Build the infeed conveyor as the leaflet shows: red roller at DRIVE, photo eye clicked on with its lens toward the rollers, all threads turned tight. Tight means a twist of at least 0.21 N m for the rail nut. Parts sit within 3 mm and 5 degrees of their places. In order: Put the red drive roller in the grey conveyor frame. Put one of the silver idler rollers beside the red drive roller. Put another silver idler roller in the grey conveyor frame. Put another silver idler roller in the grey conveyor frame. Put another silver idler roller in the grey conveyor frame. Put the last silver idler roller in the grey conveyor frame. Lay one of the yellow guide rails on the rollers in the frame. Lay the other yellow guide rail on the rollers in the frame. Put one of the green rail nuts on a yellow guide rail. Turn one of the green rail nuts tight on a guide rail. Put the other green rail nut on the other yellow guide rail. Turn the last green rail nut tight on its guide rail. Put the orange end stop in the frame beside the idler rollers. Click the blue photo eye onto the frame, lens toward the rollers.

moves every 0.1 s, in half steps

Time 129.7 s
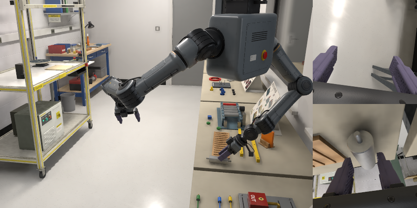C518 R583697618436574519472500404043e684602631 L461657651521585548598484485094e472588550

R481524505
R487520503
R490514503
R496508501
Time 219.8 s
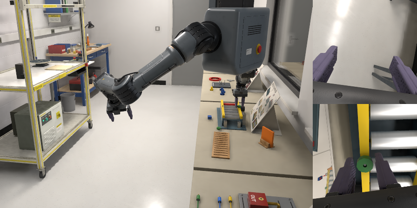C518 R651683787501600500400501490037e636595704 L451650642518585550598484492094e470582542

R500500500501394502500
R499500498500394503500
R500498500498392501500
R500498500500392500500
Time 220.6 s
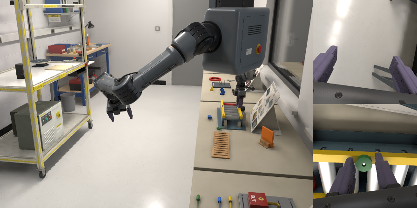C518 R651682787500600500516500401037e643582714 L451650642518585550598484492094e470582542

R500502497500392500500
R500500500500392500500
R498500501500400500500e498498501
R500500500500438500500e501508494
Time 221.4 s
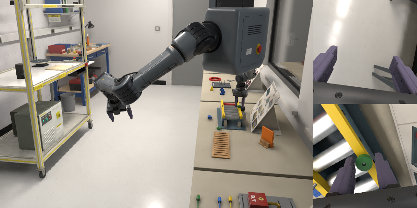C518 R651682787500600500587500451037e642580715 L451650642518585550598484492094e470581542

hold
hold
hold
R502500499500500500491
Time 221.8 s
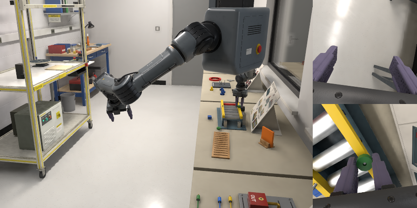C518 R651683787500600500587500451028e642580715 L451650642518585550598484492094e470581542

hold
hold
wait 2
R503500500
R503498500498508501500
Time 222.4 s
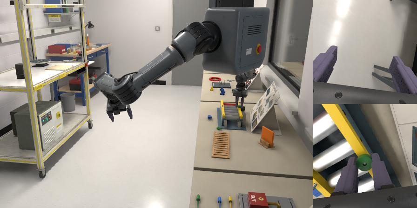C518 R651683787500600500587500451027e642580715 L451650642518585550598484492094e470581542

R503498500498544501500
R503498500499582498500e502514489
R503498500499598498500
R503498500499602498500
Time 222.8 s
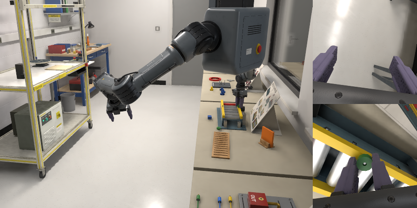C518 R651683787500600500544500410027e642582714 L451650642518585550598484492094e470581542

R503498500499602498500
R504498499499602498500e498530477
R504498499499602498500
R504500499499602498500
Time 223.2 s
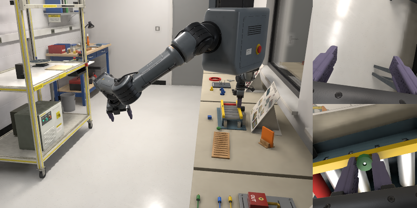C518 R651683787500600500468500405027e642588710 L451650642518585550598484493094e470582542

R503500498499602498500
R503500498499602498500
R503500498499602498500
R503500498499602498500
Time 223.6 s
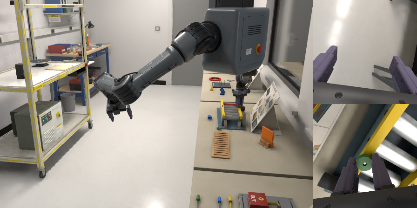C518 R651683787500600500411500455027e638593706 L451650643518585550598484492094e470582542

R502500496499602498500
R502500496499602498500
R502500496499602498500
R502500496499602498500
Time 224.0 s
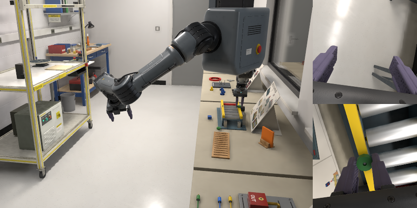C518 R651683787500600500405500531027e633596704 L451650643518585550598484492094e470582542

R502500496499602498500
R500500497499602498500
R499500496499602498500
R500500497500602500500
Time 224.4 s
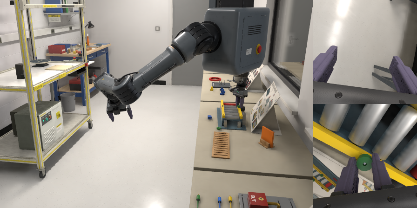C518 R652683787500600500454500589027e628595707 L451650643518585550598484492094e470582542

R500500497500602500500
R500500497500598500500
R499500498500578500500
R499500498500556500500
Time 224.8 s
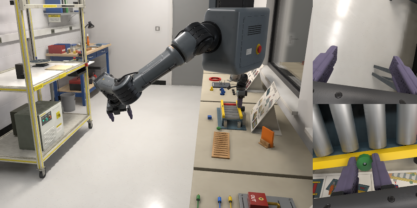C518 R652683787500600500517500599027e625590712 L451650643518585550598484492094e470582542

R499500498500546500500
R499500498500546500500
R499500498500546500500
R499500498500546500500
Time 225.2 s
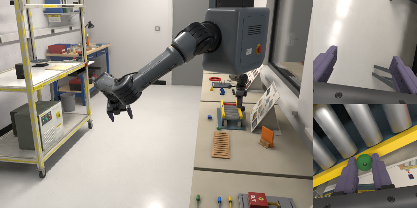C518 R652683787500600500549500587027e625586715 L451650643518585550598484492094e470582542

R500500500500546500500
R500500500500546500500
R500500500500546500500
R500500500500544500500
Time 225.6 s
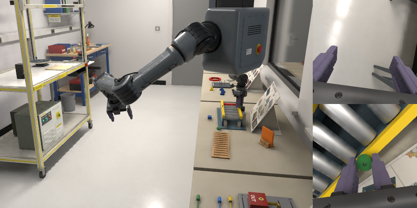C518 R652683787500600500576500565027e626583717 L451650642518585550598484492094e470582542

R500498500500544500500
R500498500500544500500
R500498500500528500500
hold
